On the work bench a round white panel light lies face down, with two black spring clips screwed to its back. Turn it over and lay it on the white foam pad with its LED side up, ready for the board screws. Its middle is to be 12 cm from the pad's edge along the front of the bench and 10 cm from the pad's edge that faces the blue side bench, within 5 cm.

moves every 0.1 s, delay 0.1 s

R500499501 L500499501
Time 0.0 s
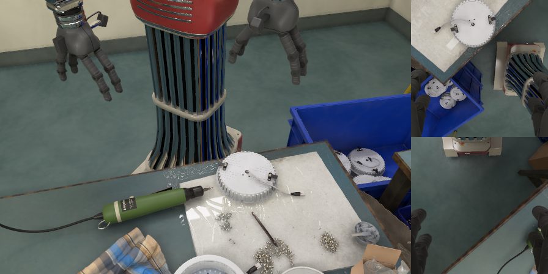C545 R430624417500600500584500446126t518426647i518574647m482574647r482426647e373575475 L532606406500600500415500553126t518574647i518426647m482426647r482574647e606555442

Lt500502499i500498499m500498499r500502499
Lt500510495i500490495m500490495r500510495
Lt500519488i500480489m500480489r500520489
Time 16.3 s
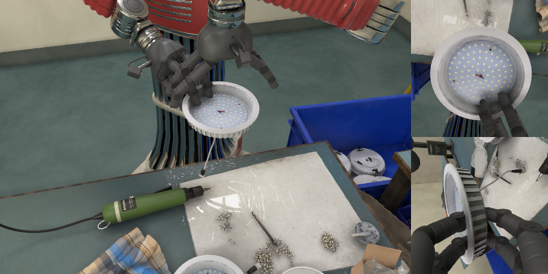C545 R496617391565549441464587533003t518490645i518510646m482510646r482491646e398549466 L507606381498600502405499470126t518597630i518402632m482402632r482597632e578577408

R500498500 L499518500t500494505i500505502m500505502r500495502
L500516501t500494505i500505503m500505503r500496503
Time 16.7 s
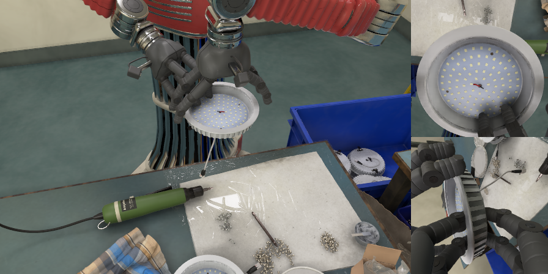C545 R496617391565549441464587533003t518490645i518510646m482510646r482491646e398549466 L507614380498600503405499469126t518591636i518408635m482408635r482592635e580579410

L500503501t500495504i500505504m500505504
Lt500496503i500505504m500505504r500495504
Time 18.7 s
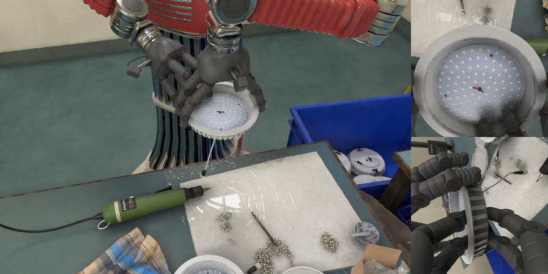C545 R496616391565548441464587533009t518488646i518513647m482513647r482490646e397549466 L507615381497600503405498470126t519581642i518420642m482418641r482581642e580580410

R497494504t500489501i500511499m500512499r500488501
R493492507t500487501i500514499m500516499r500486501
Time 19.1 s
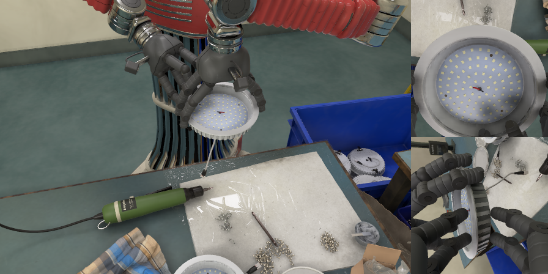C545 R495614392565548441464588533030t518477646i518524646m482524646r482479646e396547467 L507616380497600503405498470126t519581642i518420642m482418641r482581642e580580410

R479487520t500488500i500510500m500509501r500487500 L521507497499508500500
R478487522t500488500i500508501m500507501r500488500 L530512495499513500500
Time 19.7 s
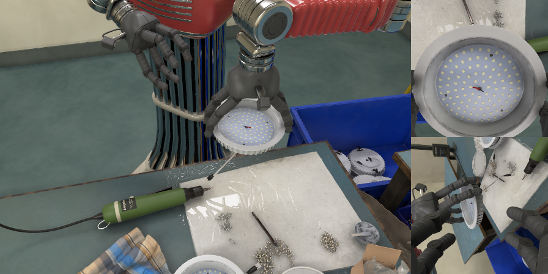C545 R481607404564548441465588533072t518455647i518543647m482543647r482457647e381540477 L522624377498600502400498495126t519581642i518420642m482418641r482581642e592576420

R498498503 L534526494498520499500
L531527494498519499500
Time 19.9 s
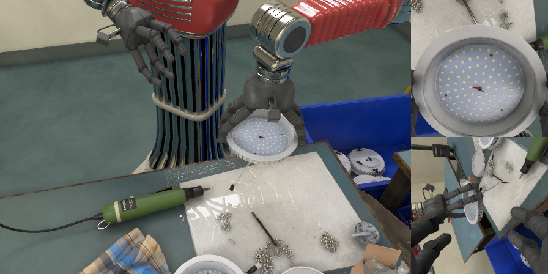C545 R479607406565548441464588533079t518452647i518547647m482547647r482453647e379539479 L530630375498600501400498509126t519581642i518420642m482418641r482581642e596574424

L530529494498519500500
R500499501 L529530494498519500500
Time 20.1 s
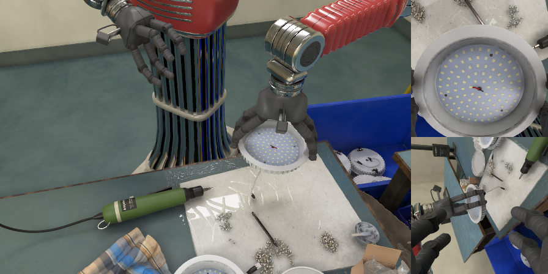C545 R479606406565548441464588533079t518452647i518547647m482547647r482453647e379539479 L537636374499600500403499524126t518581642i518420642m482418641r482581642e599572428

L528531495498520500500
L525533495499519500500
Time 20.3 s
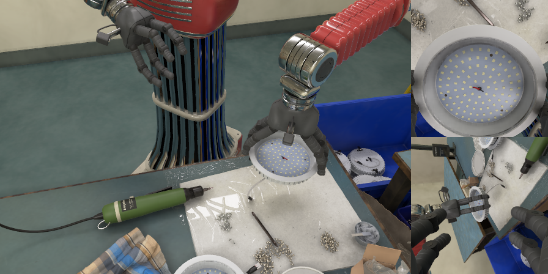C545 R479606406565548441464588533079t518452647i518547647m482547647r482453647e379539479 L543643372499600499407499537126t518581642i518420642m482418641r482581642e601571430

L523534495499518500500
L519534496499512500500
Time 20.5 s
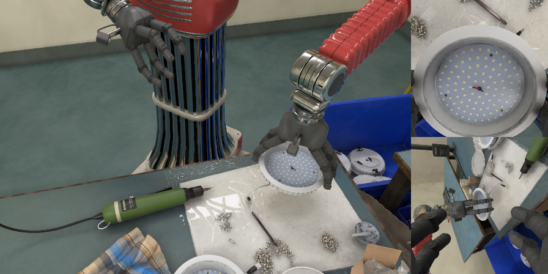C545 R479606406565548441464588533079t518452647i518547647m482547647r482453647e379539479 L548650371498600498414500550126t518581642i518420642m482418641r482581642e602570432

L515532498499505499500
L509527499499502499500
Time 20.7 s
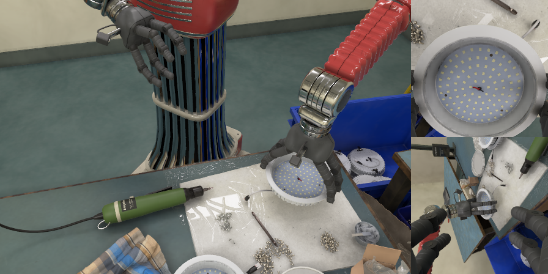C545 R479607406565548441464588533079t518452647i518547647m482547647r482453647e379539479 L553658370498600498419500559126t518581642i518420642m482418641r482581642e602570431

L503519500
L501511501
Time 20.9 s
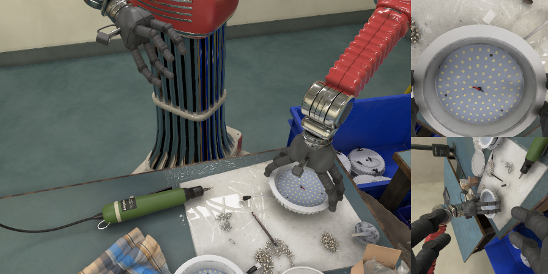C545 R479607406565548441464588533079t518452647i518547647m482547647r482453647e379539479 L555665369499600497420501560126t518581642i518420642m482418641r482581642e601572431

L500505500
L500501500
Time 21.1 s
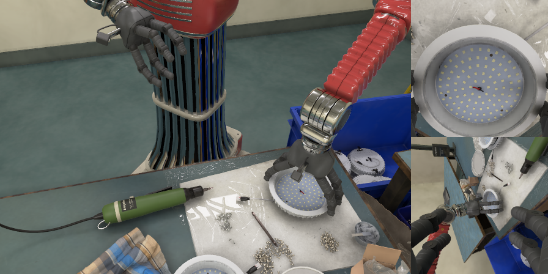C545 R479607406565548441464588533079t518452647i518547647m482547647r482453647e379539479 L555668369499600497420501560126t518581642i518420642m482418641r482581642e601573430

hold
hold
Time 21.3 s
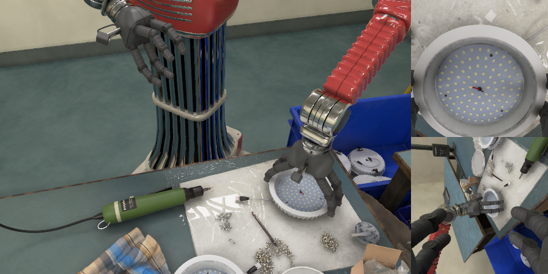C545 R479606406565548441464588533079t518452647i518547647m482547647r482453647e379539479 L555668369499600497420501560126t518581642i518420642m482418641r482581642e600573430

hold
hold
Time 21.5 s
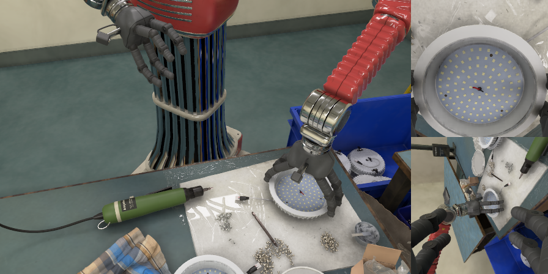C545 R479606406565548441464588533079t518452647i518547647m482547647r482453647e379539479 L555669369499600497420501560126t518581642i518420642m482418641r482581642e600573430

hold
hold
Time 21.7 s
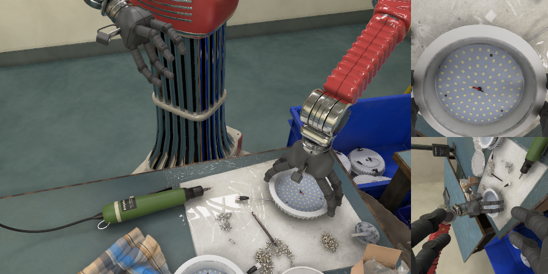C545 R479606406565548441464588533079t518452647i518547647m482547647r482453647e379539479 L555669369499600497420501560126t518581642i518420642m482418641r482581642e600573430

Lt499476507i501535509m501538510r501466509
Lt499477507i501533509m501536510r501468509
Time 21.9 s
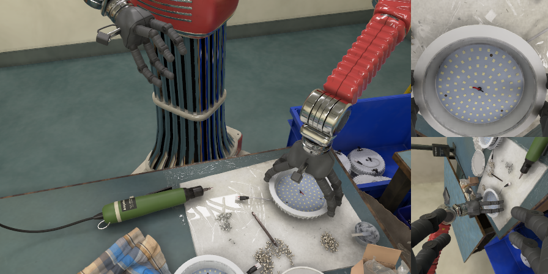C545 R479606406565548441464588533079t518452647i518547647m482547647r482453647e379539479 L555669369499600497420501560126t518581642i518419642m482418641r482581642e600573430

Lt500490504i500515506m500517506r500485506
L500499501t500501500i500500501m500500501r500500501
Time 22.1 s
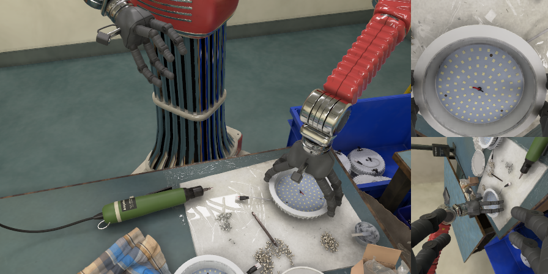C545 R479606406565548441464588533079t518452647i518547647m482547647r482453647e379539479 L555669369499600497420501560126t518581642i518419642m482418641r482581642e600573430

L500498501i500499500m500499500r500501500
Lt500500499
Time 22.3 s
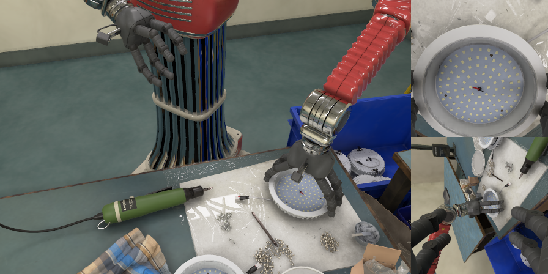C545 R479607406565548441464588533079t518452647i518547647m482547647r482453647e379539479 L555669369499600497420501560126t518582642i518418642m482417641r482582641e600573430

L500494500t500500499i500501500m500501500r500499500
L500488500t500501499i500500499m500500499r500500499
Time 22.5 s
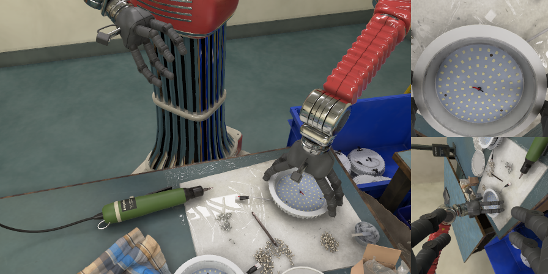C545 R479607406565548441464588533079t518452647i518547647m482547647r482453647e379539479 L555668369499600497420501560126t518583641i518416641m482415640r482584641e600573430

L500480502t500506496i500496496m500496496r500504496
L500473504t500510493i500490493m500490493r500510493
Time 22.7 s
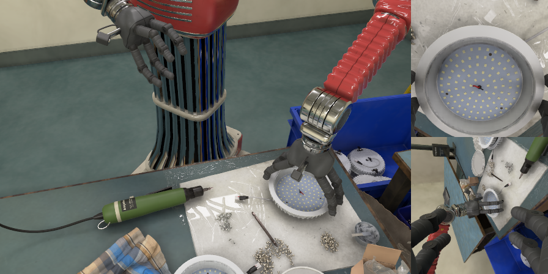C545 R479607406565548441464588533079t518452647i518547647m482547647r482453647e379539479 L555666369499600497420501560126t518583640i518417641m482416640r482583641e601572430

L499468507t500512491i500486492m500486492r500514492e508491511
L498464509t500512491i500485491m500486492r500515491
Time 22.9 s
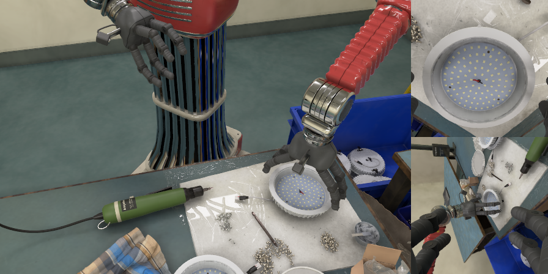C545 R479606406565548441464588533079t518452647i518547647m482547647r482453647e379539479 L555661370499600497420501560126t518588637i518413638m482412637r482587638e602570432

L497464514t500509493m500490494
L496465518i500494496
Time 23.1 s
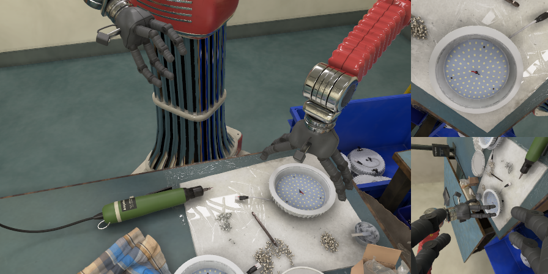C545 R479607406565548441464588533079t518452647i518547647m482547647r482453647e379539479 L554653372499600497420501560126t518596631i518403633m482402632r482597632e604568435

L494469522
L493474524
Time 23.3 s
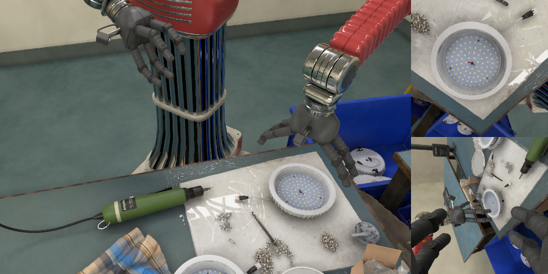C545 R479606406565548441464588533079t518452647i518547647m482547647r482453647e379539479 L553646376499600497420501560126t518601628i518399629m482398629r482601629e605565438

L494479523
L495484518
